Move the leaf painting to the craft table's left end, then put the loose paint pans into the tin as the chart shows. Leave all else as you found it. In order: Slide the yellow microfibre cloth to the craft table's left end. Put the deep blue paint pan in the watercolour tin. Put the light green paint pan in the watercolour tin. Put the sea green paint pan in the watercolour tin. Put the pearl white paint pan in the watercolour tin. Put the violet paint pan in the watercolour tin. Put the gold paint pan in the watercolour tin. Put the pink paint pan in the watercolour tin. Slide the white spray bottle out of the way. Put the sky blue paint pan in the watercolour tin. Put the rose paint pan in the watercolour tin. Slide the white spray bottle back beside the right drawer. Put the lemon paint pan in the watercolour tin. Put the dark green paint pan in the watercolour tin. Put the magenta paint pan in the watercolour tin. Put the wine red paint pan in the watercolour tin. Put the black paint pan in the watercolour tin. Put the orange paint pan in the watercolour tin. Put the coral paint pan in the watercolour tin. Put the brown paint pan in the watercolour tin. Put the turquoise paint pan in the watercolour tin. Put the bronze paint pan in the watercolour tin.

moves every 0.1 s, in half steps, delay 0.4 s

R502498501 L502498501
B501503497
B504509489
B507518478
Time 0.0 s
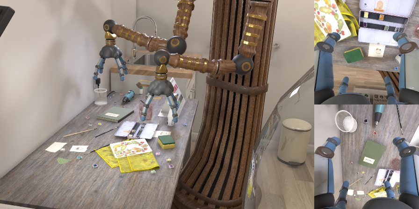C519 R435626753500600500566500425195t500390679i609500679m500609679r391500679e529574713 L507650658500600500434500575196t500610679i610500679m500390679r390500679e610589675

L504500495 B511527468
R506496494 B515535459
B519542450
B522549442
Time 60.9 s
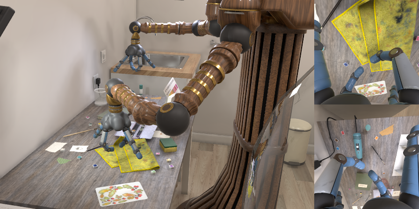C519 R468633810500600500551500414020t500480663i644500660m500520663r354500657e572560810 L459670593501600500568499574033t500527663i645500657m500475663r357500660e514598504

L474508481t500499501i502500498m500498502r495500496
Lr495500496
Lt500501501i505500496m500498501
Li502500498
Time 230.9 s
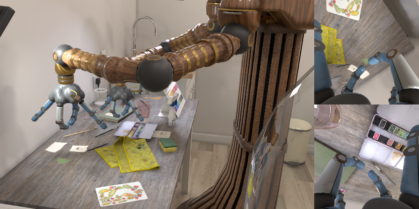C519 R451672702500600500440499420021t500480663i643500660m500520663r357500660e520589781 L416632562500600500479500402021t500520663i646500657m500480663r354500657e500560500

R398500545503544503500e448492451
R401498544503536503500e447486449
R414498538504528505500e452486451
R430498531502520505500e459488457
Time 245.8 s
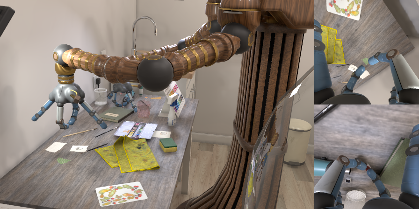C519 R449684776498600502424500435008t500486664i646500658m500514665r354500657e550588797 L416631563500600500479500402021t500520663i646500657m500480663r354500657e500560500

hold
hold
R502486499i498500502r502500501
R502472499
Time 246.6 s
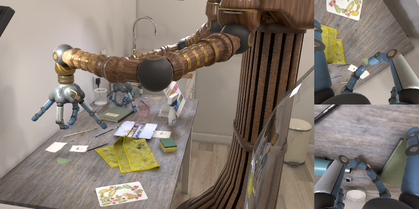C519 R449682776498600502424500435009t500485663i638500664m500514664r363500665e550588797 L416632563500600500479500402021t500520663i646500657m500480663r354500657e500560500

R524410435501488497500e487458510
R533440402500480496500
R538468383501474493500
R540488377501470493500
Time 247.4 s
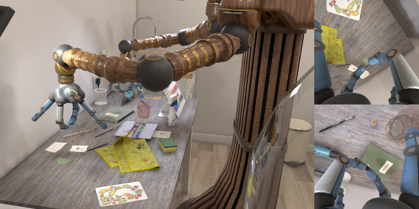C519 R456653752500600504436503423009t500485663i637500665m500514664r364500665e548574802 L416631563500600500479500402021t500520663i646500657m500480663r354500657e500560500

R542502377504468494500e422514451
R541508379502472495500e422514447
R541528386502476495500e425524439
R537550396503480497500
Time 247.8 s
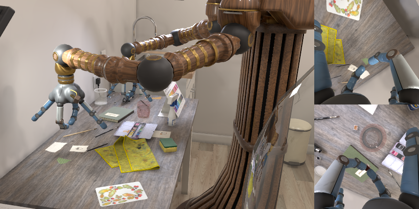C519 R465653726503600508458508410009t500485663i637500665m500514664r364500665e537574797 L416631563500600500479500402021t500520663i646500657m500480663r354500657e500560500

R526576430
R514590463
R509582485497500499500
R505560496
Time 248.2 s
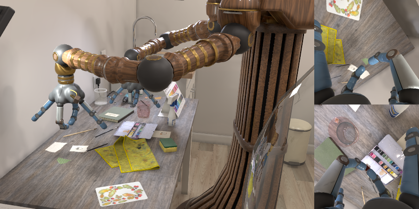C519 R474658699505599511477512403009t500485663i637500665m500514664r364500665e520577786 L416632562500600500479500402021t500520663i646500657m500480663r354500657e500560500

R502532499
hold
hold
hold
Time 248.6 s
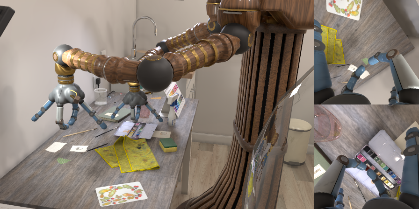C519 R476674692506599512480513403009t500485663i637500665m500514664r364500665e515588777 L416632562500600500479500402021t500520663i646500657m500480663r354500657e500560500

hold
hold
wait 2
R503500501
R502500504
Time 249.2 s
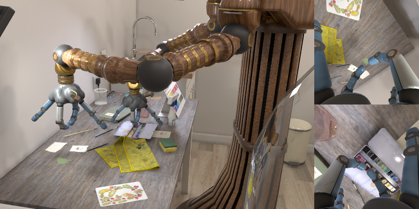C519 R476678691505599512480512403009t500485663i637500665m500514664r364500665e516590776 L416632562500600500479500402021t500520663i646500657m500480663r354500657e500560500

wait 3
R501508502501500497500
R501518502502500495500
R503516501
R501508502
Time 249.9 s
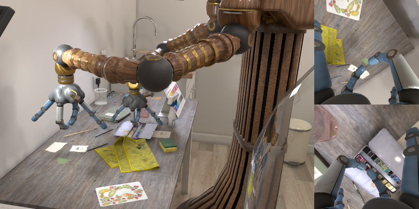C519 R476678692505599512480512403009t500485663i637500665m500514664r364500665e516590776 L416632562500600500479500402021t500520663i646500657m500480663r354500657e500560500

R498502501
R496500502e489492496
R496498502e489492496
R498498501e496500495
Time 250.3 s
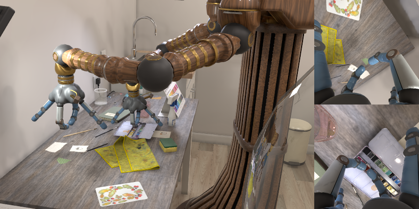C519 R476681692508599512480514403009t500485663i637500665m500514664r364500665e516592775 L416632562500600500479500402021t500520663i646500657m500480663r354500657e500560500

R500500500
R501502502
R503502503495500504500
R505500502491500508500
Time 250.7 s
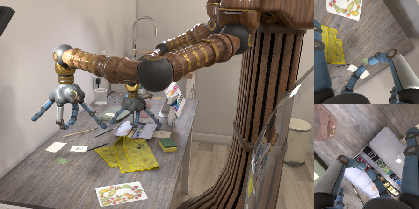C519 R475682692508599513480514403009t500485663i637500665m500514664r364500665e515591775 L416632562500600500479500402021t500520663i646500657m500480663r354500657e500560500

R506500504485500511500
R507500506484498509500
R507498506489498505500
hold
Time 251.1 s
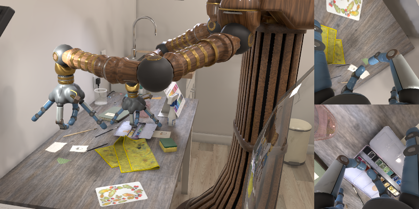C519 R475682692507599511480512403009t500485663i637500665m500514664r364500665e516591776 L416632562500600500479500402021t500520663i646500657m500480663r354500657e500560500

hold
hold
Rt500501499m500499499
Rt500500501m500499500
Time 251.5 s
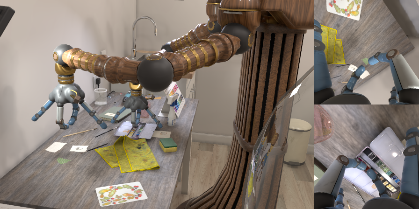C519 R476682693500600502481502402009t500485663i637500665m500514664r364500665e524592781 L416631562500600500479500402021t500520663i646500657m500480663r354500657e500560500

Rt500499500m500501500
Rt500498500m500502500
Rt500496500i502500499m500505500r498500499
Rt500495500i505500496m500506500r495500496
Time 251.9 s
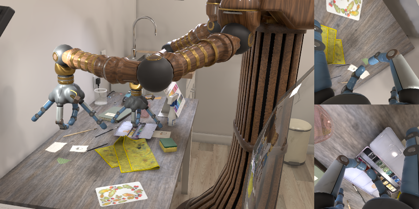C519 R476682693500600501481502402009t500485663i637500665m500514664r364500665e525592782 L416632562500600500479500402021t500520663i646500657m500480663r354500657e500560500

Rt500496499i506500495r493500495
Rt500498499r494500495
Ri505500496r496500497
Ri503500497m500500499r498500498
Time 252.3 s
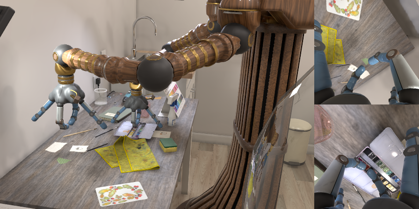C519 R476682693500600501481501402013t500483664i638500664m500516663r363500664e525592782 L416632562500600500479500402021t500520663i646500657m500480663r354500657e500560500

R500492500
R501482502i503500497r499500499
R503464501500502500500i505500496
R503442501
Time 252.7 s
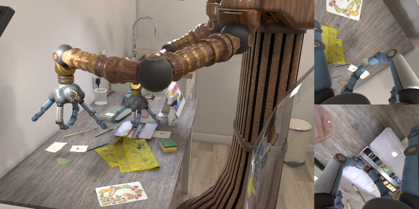C519 R476682693500600501481502402021t500479663i644500660m500520663r355500659e525592782 L416632562500600500479500402021t500520663i646500657m500480663r354500657e500560500

R499420507500504500500i503500497
R495400518500506500500
R489402540499508498500e504446529
R479420571499508498500
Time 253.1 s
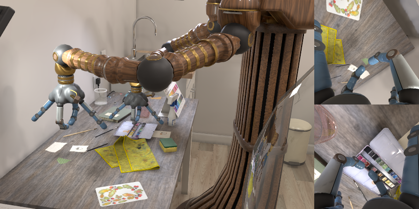C519 R476676693500600501480501402021t500479663i645500659m500520663r354500657e524591782 L416632562500600500479500402021t500520663i646500657m500480663r354500657e500560500

R468448597499510498500
R464474612499510498500
R463490619499510498500
R463496619500512500500e546476530
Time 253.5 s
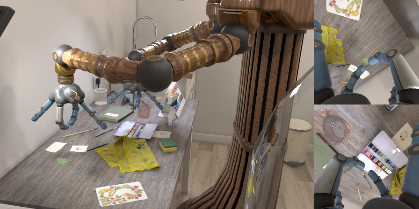C519 R473656699500600501475501403021t500479663i646500657m500520663r354500657e525581787 L416632562500600500479500402021t500520663i646500657m500480663r354500657e500560500

R462498617500512500500
R461498615500512500500
R463498615502512499500
R463498615502512499500e516482511
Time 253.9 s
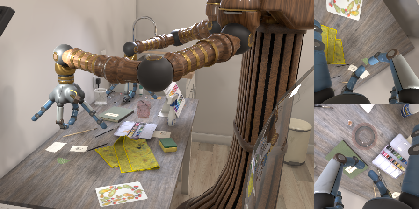C519 R466651724502600500468500405021t500479663i646500657m500520663r354500657e537574797 L416631563500600500479500402021t500520663i646500657m500480663r354500657e500560500

R463500615500512500500e510486507
R461500615501512502500e506492504
R463504615501510502500e498496501
R464510612501510502500e488498497
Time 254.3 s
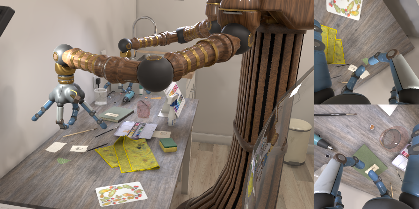C519 R457651749503600499459500409021t500479663i646500657m500520663r354500657e545571802 L416631563500600500479500402021t500520663i646500657m500480663r354500657e500560500

R467532600503510501500e483512490
R474558579503508501500e476524484
R484574553503506501500
R492570527
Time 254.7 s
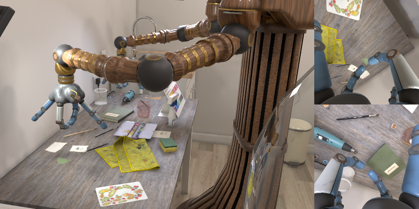C519 R450652772503600498453500412021t500479663i646500657m500520663r354500657e547568803 L416631563500600500479500402021t500520663i646500657m500480663r354500657e500560500

R490554513503502501500
R478528510
R467512510
R464508513
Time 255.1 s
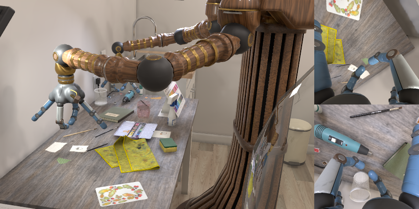C519 R444665792504600497447500415021t500479663i646500657m500520663r354500657e544572801 L416632563500600500479500402021t500520663i646500657m500480663r354500657e500560500

R474508509501500502500
R491504504
hold
hold
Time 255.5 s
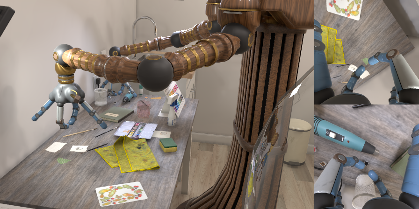C519 R439671794504600498447500415021t500479663i646500657m500520663r354500657e539577797 L416631563500600500479500402021t500520663i646500657m500480663r354500657e500560500

hold
hold
Rr498500499
hold
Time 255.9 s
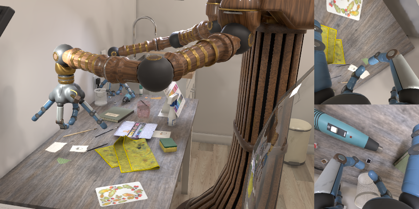C519 R436672796502600498446500416021t500479663i646500657m500520663r355500658e536577796 L416631563500600500479500402021t500520663i646500657m500480663r354500657e500560500

Rr498500498
hold
Rr495500496
Rr494500494
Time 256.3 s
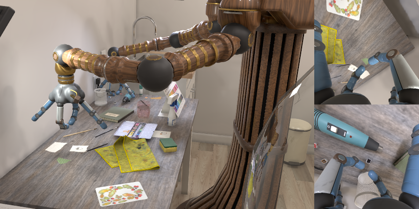C519 R436672796502600499446500416021t500479663i646500657m500520663r355500659e536577796 L416631563500600500479500402021t500520663i646500657m500480663r354500657e500560500

Rr495500495
hold
Rt500499500m500502500
R500512496e481500491
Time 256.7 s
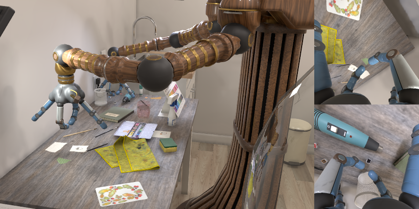C519 R436672796502600499446500416021t500479663i646500657m500520663r356500660e536577796 L416631563500600500479500402021t500520663i646500657m500480663r354500657e500560500

R500530491t500499500
R500540489
R500544489
R503538492r500501500
R505528496
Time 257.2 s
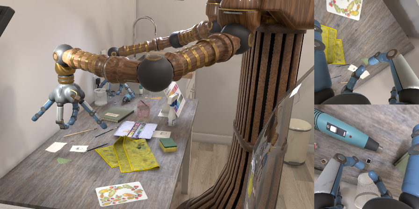C519 R436672796502600499446500416022t500479663i646500657m500521662r354500657e536577796 L416631563500600500479500402021t500520663i646500657m500480663r354500657e500560500

R504514498r502500502
hold
Rr502500502
hold
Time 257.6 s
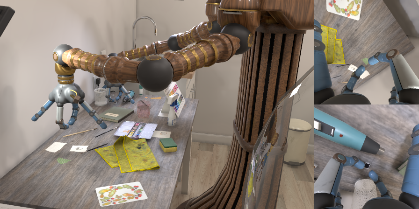C519 R435681794503600498446500416024t500478663i646500657m500522663r351500655e534582793 L416632563500600500479500402021t500520663i646500657m500480663r354500657e500560500

hold
hold
R501496497
hold
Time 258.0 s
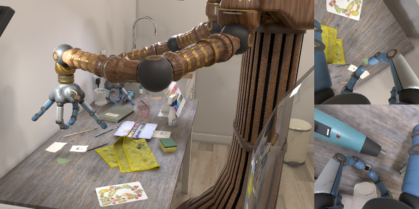C519 R435684794503600498447500415024t500478663i646500657m500522663r353500657e534583792 L416631563500600500479500402021t500520663i646500657m500480663r354500657e500560500

hold
hold
Rt500503500m500498500
Rt500505500m500495500
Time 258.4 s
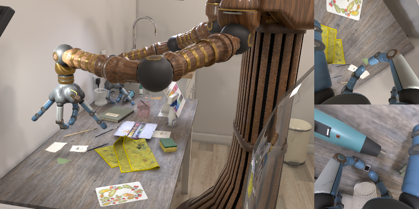C519 R435684794503600498447500415024t500478663i646500657m500522663r354500657e534583792 L416631563500600500479500402021t500520663i646500657m500480663r354500657e500560500

Rt500505500
Rt500505500m500495500
Rt500505500m500495500
Rt500505500m500495500
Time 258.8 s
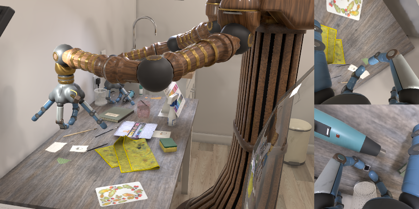C519 R435684794503600498447500415024t500478663i646500657m500522663r354500657e534583792 L416631563500600500479500402021t500520663i646500657m500480663r354500657e500560500

Rt500505500m500495500
Rt500501498i498500502m500498498r502500502
Ri495500504r505500504
Ri493500506r506500505
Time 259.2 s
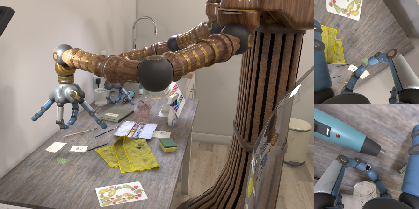C519 R435684794503600498447500415010t500486663i646500657m500516663r354500657e534583792 L416631563500600500479500402021t500520663i646500657m500480663r354500657e500560500

Ri494500505r505500504
Ri496500504r504500503
hold
R501496497
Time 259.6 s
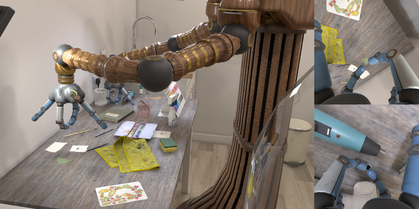C519 R435684794503600498447500415009t500487664i646500658m500515664r355500658e534583792 L416631563500600500479500402021t500520663i646500657m500480663r354500657e500560500

R501486497i501500499r502500501
R504472498
R510450493e501472513
R520432487i499500500
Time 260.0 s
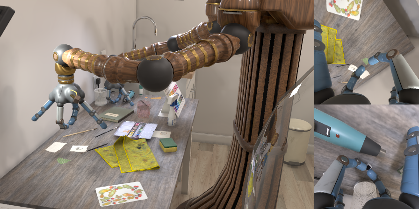C519 R435684794503600498447500415009t500486663i639500664m500515663r361500663e534583792 L416631563500600500479500402021t500520663i646500657m500480663r354500657e500560500

R547422483
R578426479i498500502
R597436468499498498500e580474539
R601450451501494497500e575478530
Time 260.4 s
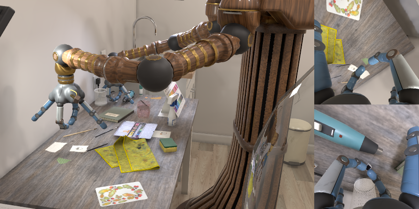C519 R436679793503600498447500415009t500486663i639500663m500515663r364500665e535580794 L416631563500600500479500402021t500520663i646500657m500480663r354500657e500560500

R577466422504484498500i502500498r500500501e540486515
R548478391505478498500e499488503
R530484375507476497500e469492494
R524488371507478497500e453498488
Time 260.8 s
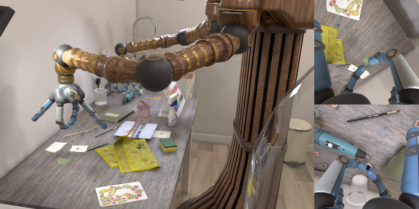C519 R448665789502600499447500415009t500486663i639500664m500515663r364500665e551573803 L416631563500600500479500402021t500520663i646500657m500480663r354500657e500560500

R524492371505482498500e446508482
R524494371504482500500e437510475
R523496374504484500500t500501500r499500499e431510472
R523498374504484500500
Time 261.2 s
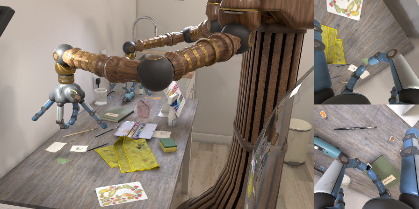C519 R463657767502600505460505409009t500486663i636500666m500515663r363500665e556570805 L416631563500600500479500402021t500520663i646500657m500480663r354500657e500560500

R524504376504486500500
R527514379504488498500r501500500
R533528383
R537544392e444548446
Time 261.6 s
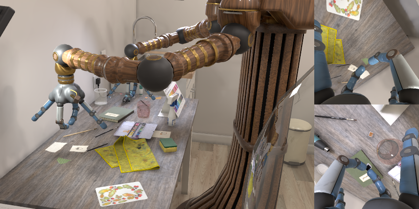C519 R467656742501600509471509405009t500486663i636500666m500515663r363500665e544571801 L416631563500600500479500402021t500520663i646500657m500480663r354500657e500560500

R539562420
R537574451
R531570482
R522554499
